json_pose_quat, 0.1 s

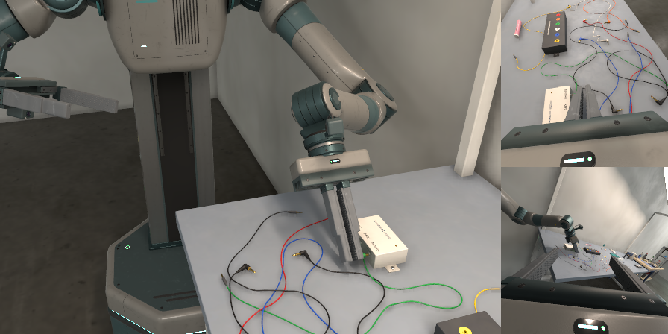R 540 -173 213, 53 85 -7, 81 -48 34, 128. L 796 226 27, 69 5 -72, 7 -100 0, 8. Camera 1389 -67 564, -85 18 -50, 21 98 0
{"right": {"position": [0.540, -0.173, 0.213], "rotation": [0.225, -0.569, -0.459, -0.644], "gripper": 0.128}, "left": {"position": [0.796, 0.226, 0.027], "rotation": [0.012, -0.927, -0.034, -0.374], "gripper": 0.008}}

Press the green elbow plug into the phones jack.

{"right": {"position": [0.540, -0.172, 0.213], "rotation": [0.224, -0.569, -0.460, -0.644]}, "left": {"position": [0.796, 0.235, 0.027], "rotation": [0.015, -0.927, -0.037, -0.373], "gripper": 0.010}}
